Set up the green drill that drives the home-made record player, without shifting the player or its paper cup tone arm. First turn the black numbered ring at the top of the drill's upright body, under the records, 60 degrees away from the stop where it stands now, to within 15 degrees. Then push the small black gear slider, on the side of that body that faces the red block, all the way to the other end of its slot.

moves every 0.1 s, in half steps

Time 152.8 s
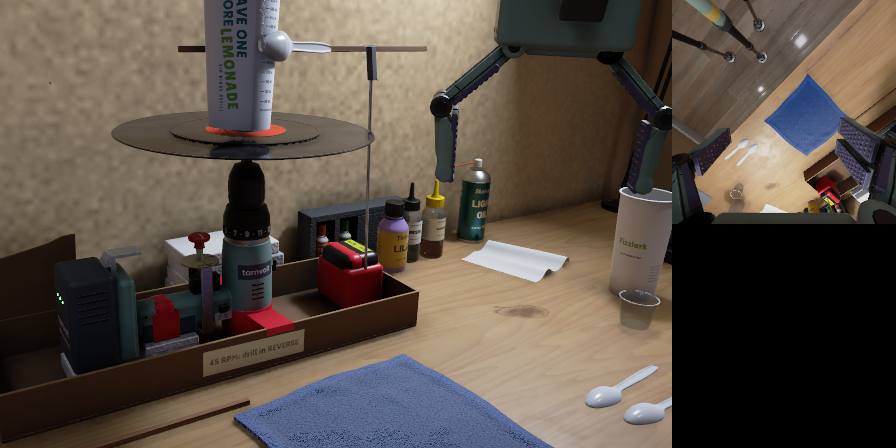C518 R538523362500600500402500518120e618489395

R500500500500500500460
R496504502491504498460
R489508504477512497460
R480516510457522497460
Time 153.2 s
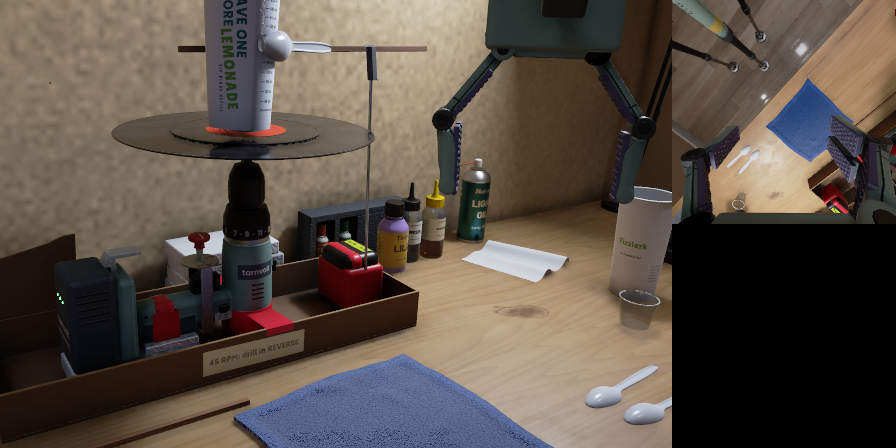C518 R537524362501599490403503523101e617491396

R472520513440530499465
R466524517430536501500
R462524519429540503500
R458526521430544509500
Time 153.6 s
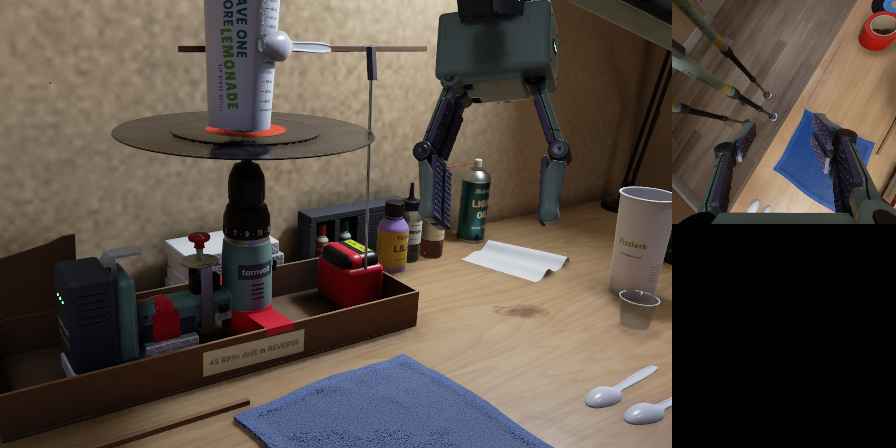C518 R530529366492583445411519542070e618508403

R457526522433546514500
R456526527440550519500
R454528530443554524500
R451530533451558530500
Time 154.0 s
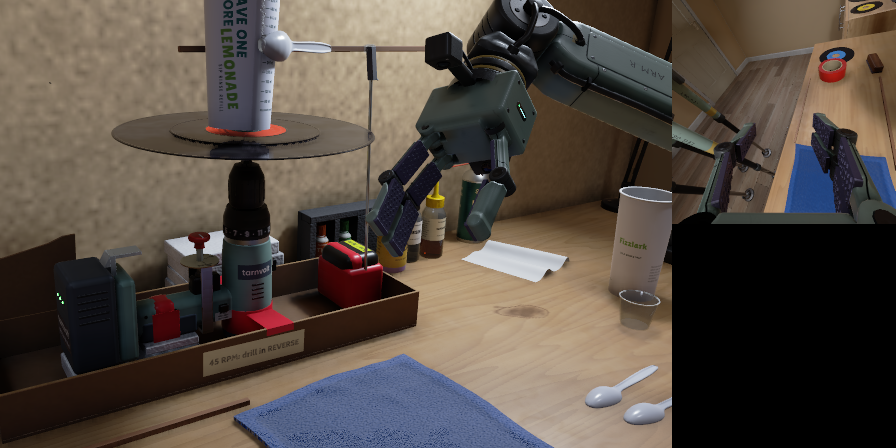C518 R520534371459551424427531561070e628531405

R453530537458562534500e581612477
R452532541467568535500e586608465
R454534545474570536500
R455536548482572539500
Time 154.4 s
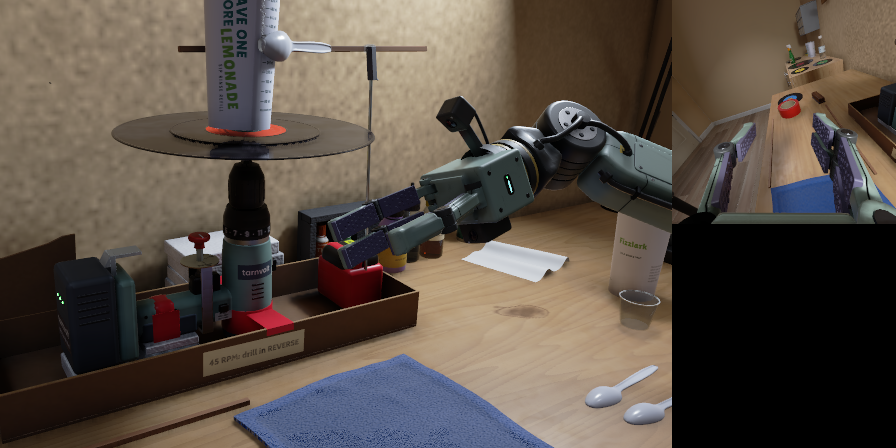C518 R510541380418520446453533582070e644554399

R458536554491572541500
R463534557498570542500
R470532558506564541500
R474530556510558539500
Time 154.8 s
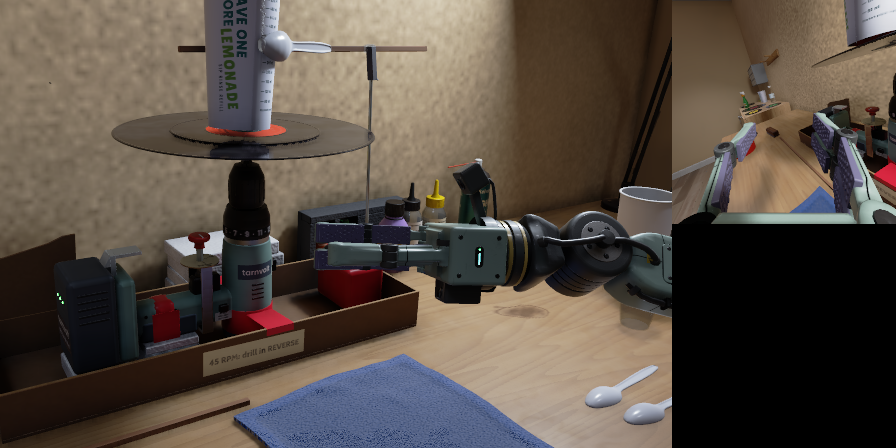C518 R503548392401493488487525596070e652567392

R479526552517552534500e493440528
R483524558521554529500e471446533
R482526565522562517500e447458535
R480528568519572505500e423474534
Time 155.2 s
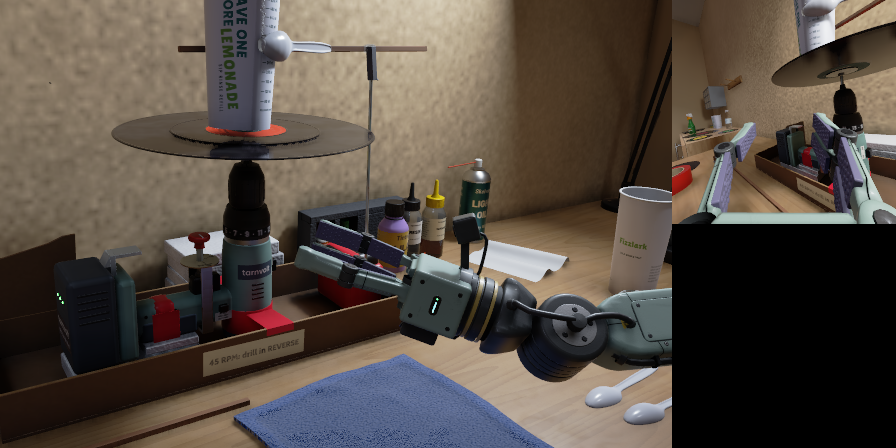C518 R499554404407475525522513597070e647559397

R479526570511578486500
R481526566499578472500
R486520553493564467500
R489514537490548467500
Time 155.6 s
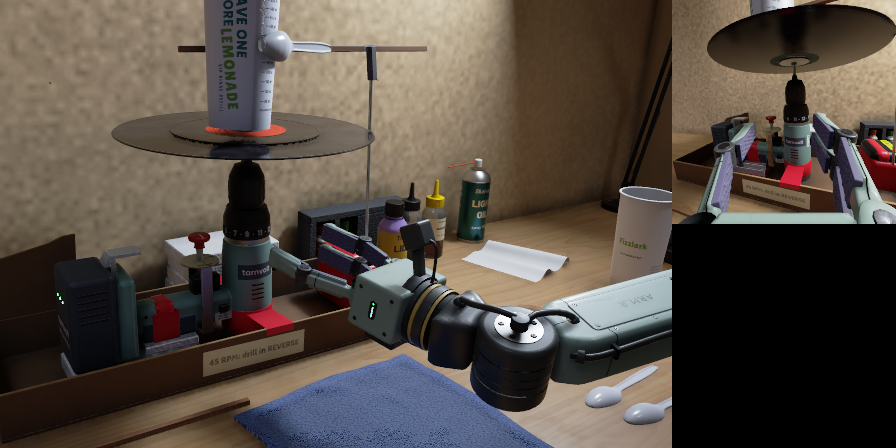C518 R496558416424487564563506577070e628554402

R490506525491530475500
R493500515494518485500
R497498508496510492500
R499498502
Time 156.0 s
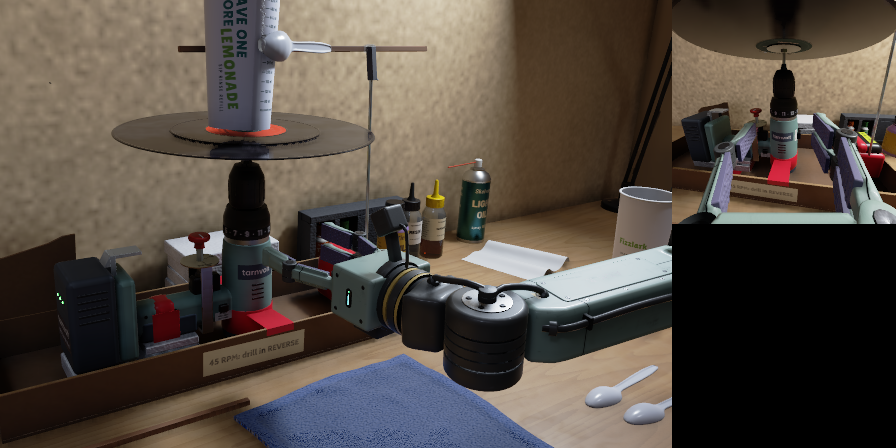C518 R494559420434500575575500566070e620550404

hold
hold
R481494511500506500500
R463490527500512500500
